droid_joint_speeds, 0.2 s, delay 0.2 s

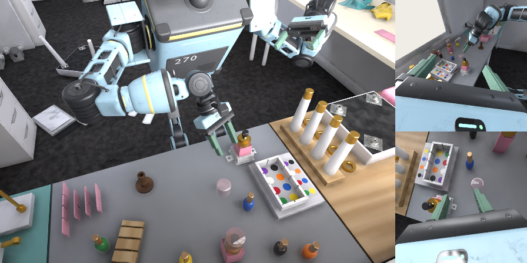R joints 119 35 -84 117 -121 76 61, 546 -70 148, 53 23 -82, 41 -91 0, 57. L joints 49 48 29 144 -76 76 -22, 376 236 325, 51 -82 -27, -84 -42 -34, 110. Torso joints 333. Base. Camera 951 -308 737, -62 22 -75, 35 94 -2

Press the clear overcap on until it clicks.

[-0.29, 0.01, -0.10, -0.24, -0.35, -0.16, 0.11, 0.48, 0.00, 0.00, 0.00, 0.00, 0.00, 0.00, 0.00, 0.00, 0.000, 0.000, 0.000, 0.00]
